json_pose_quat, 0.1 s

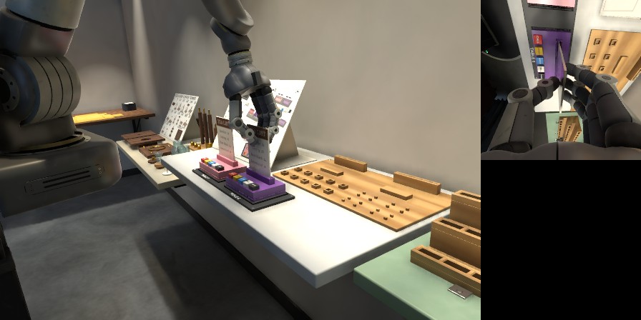R 510 -76 144, 5 -18 -98, 98 -18 8, 2, tips 0 -14 176, 30 12 178, 0 11 179, -30 12 178. Base. Camera -45 -681 327, 61 74 -29, 76 -65 -7
{"arm": {"position": [0.510, -0.076, 0.144], "rotation": [0.087, 0.767, 0.634, -0.039], "gripper": 0.002, "thumb": [0.000, -0.014, 0.176], "index": [0.030, 0.012, 0.178], "middle": [0.000, 0.011, 0.179], "ring": [-0.030, 0.012, 0.178]}, "base": [0.000, 0.000, 0.000]}

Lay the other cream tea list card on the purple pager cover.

{"arm": {"position": [0.510, -0.076, 0.143], "gripper": 0.005, "thumb": [0.000, -0.016, 0.176], "index": [0.030, 0.013, 0.178], "middle": [0.000, 0.013, 0.179], "ring": [-0.030, 0.013, 0.178]}}
